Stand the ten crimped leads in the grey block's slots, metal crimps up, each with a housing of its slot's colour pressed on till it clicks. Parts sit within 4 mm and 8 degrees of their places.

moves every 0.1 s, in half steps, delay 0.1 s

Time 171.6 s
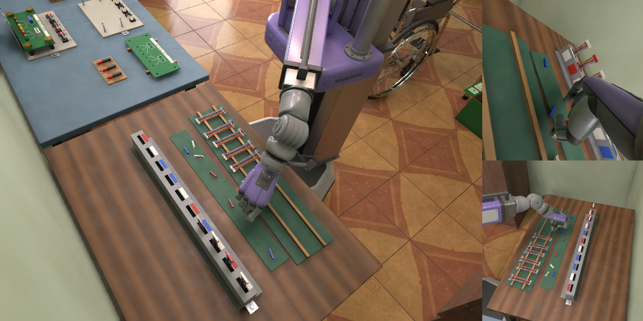C554 R519692353476597505464496407011t517526604i518569605m507536587r491531578l482532570e542639403

hold
hold
B501497500
B503491500
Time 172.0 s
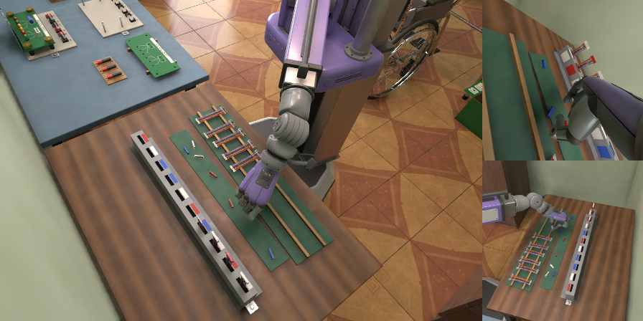C554 R519690353476597505464496407011t517526604i518569605m507536587r491531578l482532570e542638403

B504487500
B502491500
hold
hold
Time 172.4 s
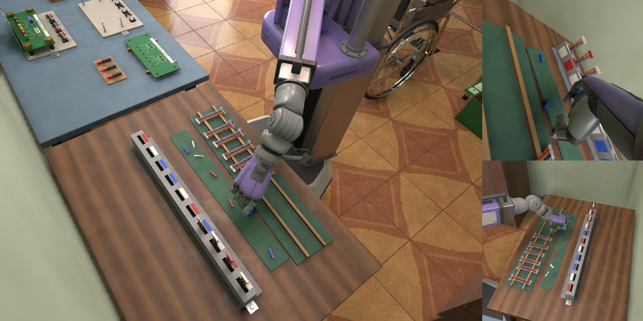C554 R516690357476597505464496407011t517526604i518569605m507536587r491531578l482532570e540638406

hold
hold
R499482502495502490500
R500468500492502480500
